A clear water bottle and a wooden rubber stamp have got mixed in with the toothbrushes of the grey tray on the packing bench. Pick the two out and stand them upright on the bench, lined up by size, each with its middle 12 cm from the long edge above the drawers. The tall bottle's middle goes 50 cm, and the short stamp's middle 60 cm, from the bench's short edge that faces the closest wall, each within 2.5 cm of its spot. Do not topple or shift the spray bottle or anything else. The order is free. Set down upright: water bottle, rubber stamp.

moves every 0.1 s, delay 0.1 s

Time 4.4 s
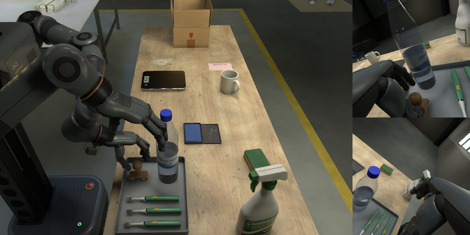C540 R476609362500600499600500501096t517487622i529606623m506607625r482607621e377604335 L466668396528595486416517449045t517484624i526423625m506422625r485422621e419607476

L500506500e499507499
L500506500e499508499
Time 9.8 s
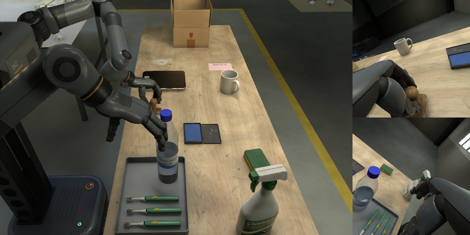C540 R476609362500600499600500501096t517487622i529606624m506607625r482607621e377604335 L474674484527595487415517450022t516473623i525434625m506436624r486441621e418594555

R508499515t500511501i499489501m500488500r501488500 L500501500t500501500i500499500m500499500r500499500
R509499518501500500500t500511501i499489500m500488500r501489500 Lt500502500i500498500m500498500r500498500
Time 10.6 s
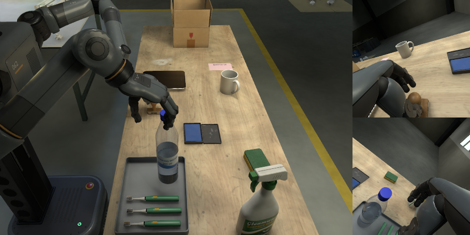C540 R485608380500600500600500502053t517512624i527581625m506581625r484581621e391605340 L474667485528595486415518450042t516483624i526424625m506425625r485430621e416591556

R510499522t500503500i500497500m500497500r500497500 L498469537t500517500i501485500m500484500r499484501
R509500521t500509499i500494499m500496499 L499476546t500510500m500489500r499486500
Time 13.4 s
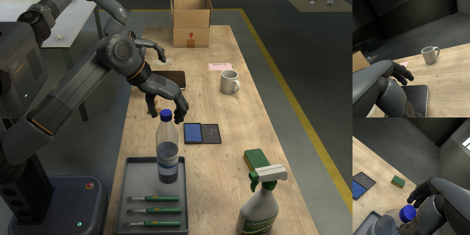C540 R492618396500600500600500502044t517517624i526577625m506577624r485578621e402611347 L473648521528595486416517449078t516501624i528407625m506406625r483407621e382582580

Rt500505500i500495500m500495500r500495500
Rt500504500i499495500m500495500r500495500
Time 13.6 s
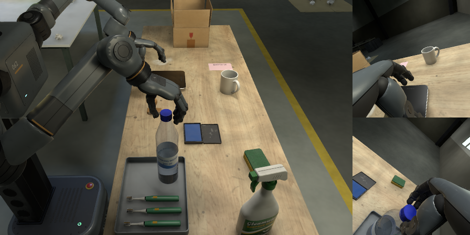C540 R492618396500600500600500502036t517521624i526573625m506573624r485574621e402611347 L473648521528595486416517449078t516501624i528407625m506406625r483407621e382582580

Rt500504500i499495500m500495500r500495500
Rt500504500i499494500m500495500r500494500
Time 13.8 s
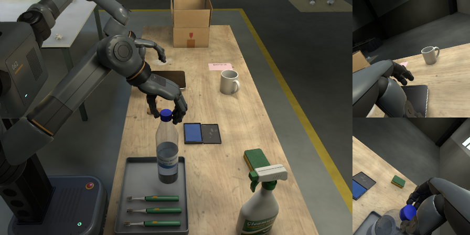C540 R492618396500600500600500502031t517523624i526571625m506571624r485571621e402611347 L473648521528595486416517449078t516501624i528407625m506406625r483407621e382582580

Rt499500500i500499500m500495500r501494500
Rm500495500r501494500
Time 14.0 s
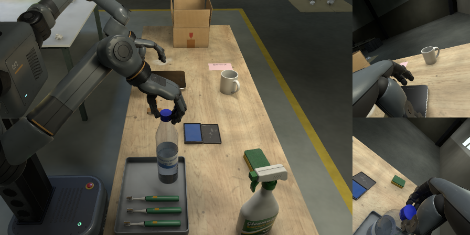C540 R492618396500600500600500502027t517524624i525569625m506568624r486568621e402611347 L473648521528595486416517449078t516501624i528407625m506406625r483407621e382582580

Rt500506499i500495499m500499500r500495500
Rt502516496i499490498m500498499
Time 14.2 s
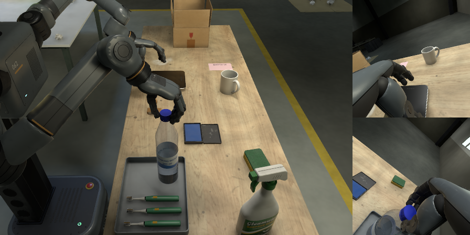C540 R492618396500600500600500502028t517523624i525569625m506566625r486564621e402611347 L473648521528595486416517449078t516501624i528407625m506406625r483407621e382582580

Rt502522494i499488497m500497498
R499499500m500496498
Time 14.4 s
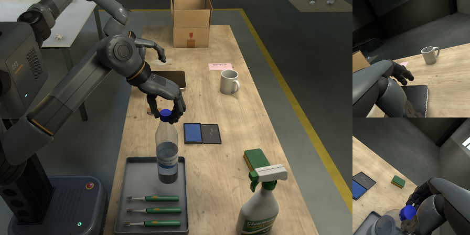C540 R492618396500600500600500502025t517524624i525567625m506566625r486562621e402611347 L473648521528595486416517449078t516501624i528407625m506406625r483407621e382582580

R499496500i499487496m500494498r500499500
R500492500
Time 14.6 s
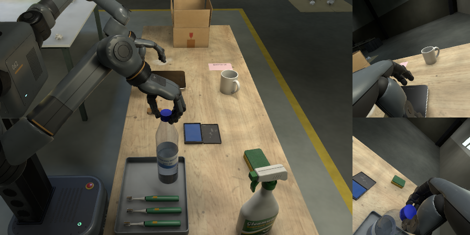C540 R492618396500600500600500502024t516526623i525568625m506566624r486561621e402611347 L473648521528595486416517449078t516501624i528407625m506406625r483407621e382582580

R500486501t504521494i499485496
R498480503500499500500t504524493i499484496m500493498
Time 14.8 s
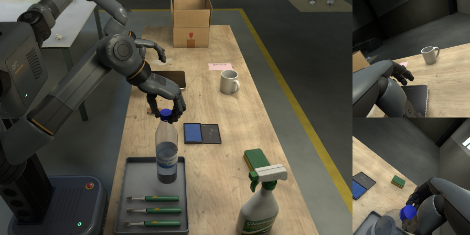C540 R492617396500600500600500502024t516526623i525567625m506566624r486561621e402611347 L473648521528595486416517449078t516501624i528407625m506406625r483407621e382582580

R497475506500498500500t505526492i499483495m500492497
R496479512500497500500
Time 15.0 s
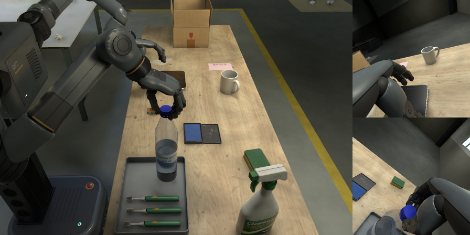C540 R491613396500600500600500502024t516526623i525568625m506566625r486560621e403609348 L473648521528595486416517449078t516501624i528407625m506406625r483407621e382582580

R494486519500496500500i499482494
R492494526500494500500
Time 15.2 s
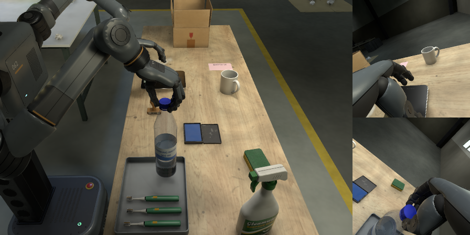C540 R491609398500600500600500504023t516527624i525568625m506566625r486560621e405608349 L473648521528595486416517449078t516501624i528407625m506406625r483407621e382582580

R491497531500492500500
R490498537500491500500
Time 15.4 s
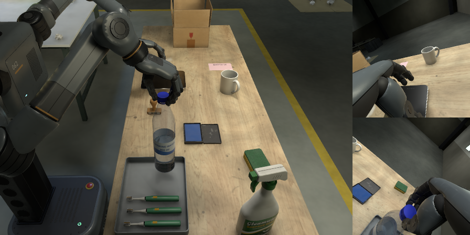C540 R489607404500600500600500509023t516526624i525567625m506565624r486560621e407607351 L473648521528595486416517449078t516501624i528407625m506406625r483407621e382582580

R488498543500490500500
R487500547500489500500
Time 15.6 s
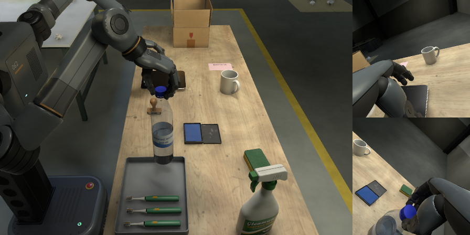C540 R487607411500600500599500515023t516526624i525567625m506565624r486560621e409608353 L473648521528595486416517449078t516501624i528407625m506406625r483407621e382582580

R486502547500488500500
R486506548501488500500
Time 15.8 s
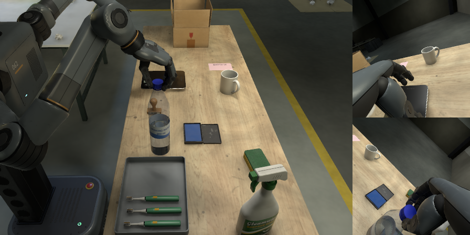C540 R485608421500600500597500523023t516526624i525567625m506565624r486560621e412608356 L473648521528595486416517449078t516501624i528407625m506406625r483407621e382582580

R486510547501489500500
R487513545500489500500
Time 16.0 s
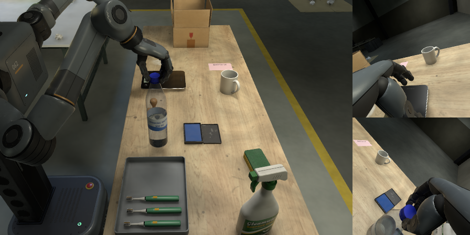C540 R482609432500600500595500532023t516526624i525567625m506565624r486560621e415609360 L473648521528595486416517449078t516501624i528407625m506406625r483407621e382582580

R489514542500490500500e511505516
R490512537500491500500e510503515
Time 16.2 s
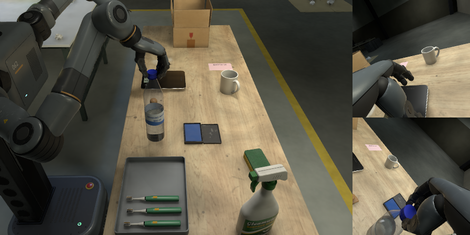C540 R479612441500600500592500540023t516526624i525567625m506565624r486560621e418611364 L473648521528595486416517449078t516501624i528407625m506406625r483407621e382582580

R491508530501493500500e508503513
R493505522501495500500e506501510
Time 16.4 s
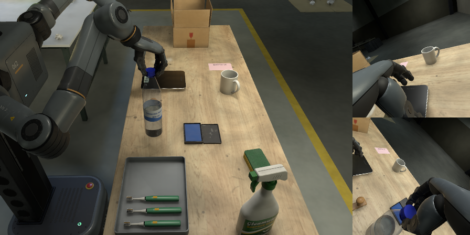C540 R476615450500600499589500546023t516526624i525567625m506565624r486560621e421612367 L473648521528595486416517449078t516501624i528407625m506406625r483407621e382582580

R495503517500496500500e505502509
R497502510500497500500e503503506
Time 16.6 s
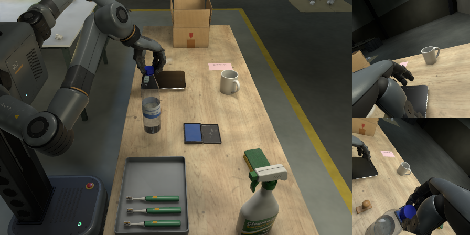C540 R475616455500600500587500549023t516526624i525567625m506565624r486560621e422612369 L473648521528595486416517449078t516501624i528407625m506406625r483407621e382582580

R498500505e501501502
hold
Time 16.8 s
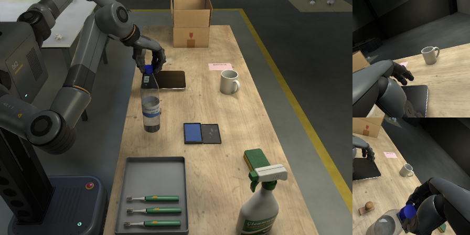C540 R474617458500600500586500552023t516526624i525567625m506565624r486560621e423613371 L473648521528595486416517449078t516501624i528407625m506406625r483407621e382582580

hold
R500498500
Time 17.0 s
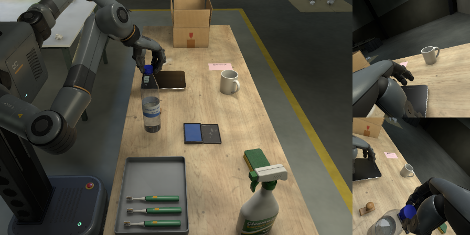C540 R474618458500600500586500552023t516526624i525567625m506565624r486560621e423613371 L473648521528595486416517449078t516501624i528407625m506406625r483407621e382582580

hold
hold
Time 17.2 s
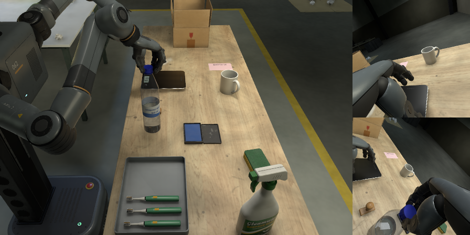C540 R474618458500600500586500552023t516526624i525567625m506565624r486560621e423613371 L473648521528595486416517449078t516501624i528407625m506406625r483407621e382582580

R499501500
R499503500
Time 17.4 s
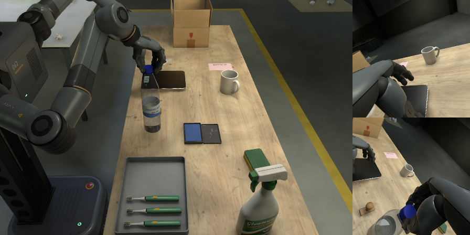C540 R474618458500600500586500552023t516526624i525567625m506565624r486560621e423613371 L473648521528595486416517449078t516501624i528407625m506406625r483407621e382582580

R500505500
R500505500
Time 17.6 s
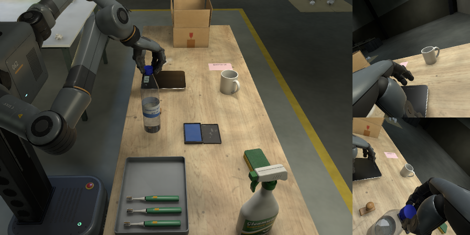C540 R474618458500600500586500552023t516526624i525567625m506565624r486560621e423613371 L473648521528595486416517449078t516501624i528407625m506406625r483407621e382582580

R499498500
hold
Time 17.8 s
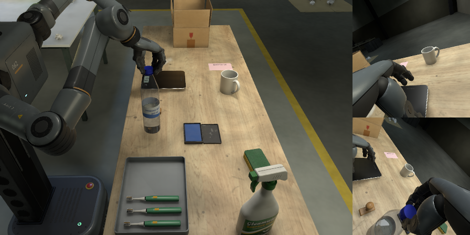C540 R474619458500600500586500552023t516526624i525567625m506565624r486560621e423613371 L473648521528595486416518449078t516501624i528407625m506406625r483407621e382582580

hold
Rt506526491
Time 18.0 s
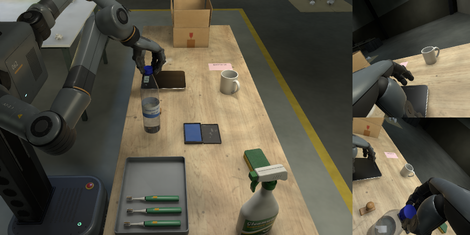C540 R474619458500600500586500552023t516526624i525567625m506565624r486560621e423613371 L473648521528595486416517449078t516501624i528407625m506406625r483407621e382582580

hold
hold
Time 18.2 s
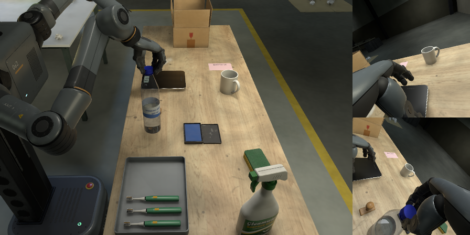C540 R474619458500600500586500552023t517526624i525567625m506565624r486560621e423613371 L473648521528595486416517449078t516501624i528407625m506406625r483407621e382582580

R500500500t503518495i499487496m500495498
R500501500t500505499i500496499m500499499
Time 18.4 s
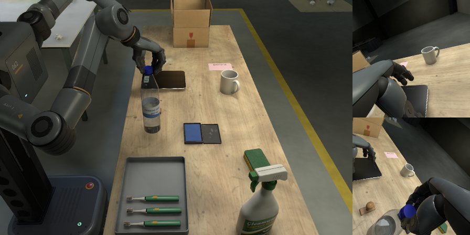C540 R474619458500600500586500552023t518527624i525568625m506565624r486560621e423613371 L473648521528595486416517449078t516501624i528407625m506406625r483407621e382582580

Rt499499500i500500499m500501500r500501500
Rt499499500i500501500m500501500r500502500
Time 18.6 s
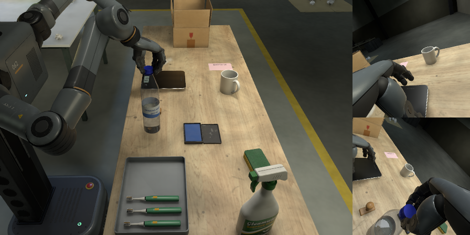C540 R474619458500600500586500552024t518526624i525568625m506565624r486560621e423613371 L473648521528595486416517449078t516501624i528407625m506406625r483407621e382582580

Rt499499500i500501500m500502500r500503500
R500499500t500498500i500502500m500503500r500503500
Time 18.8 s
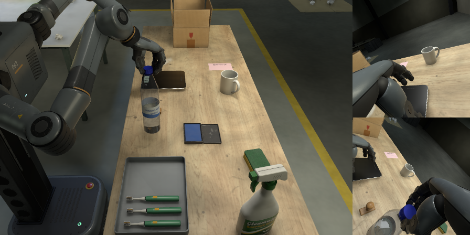C540 R474619458500600500586500552027t518524624i526569625m506566624r486561621e423613371 L473648521528595486416518449078t516501624i528407625m506406625r483407621e382582580

R500490499t500494500i501505500m500507500r499508500
R501480498t500489499i501510499m500511500r499516500
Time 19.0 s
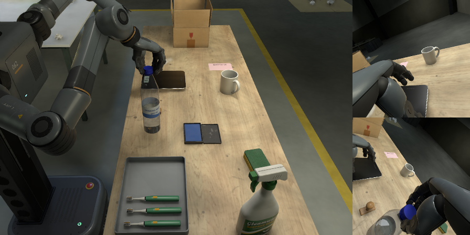C540 R474619458500600500586500552029t517523624i526570625m506568624r486563621e423613371 L473648521528595486416517449078t516501624i528407625m506406625r483407621e382582580

R505473490t499485499i501513499m500515500r499515500
R511471481t499485500i501515500m500517500r498518500
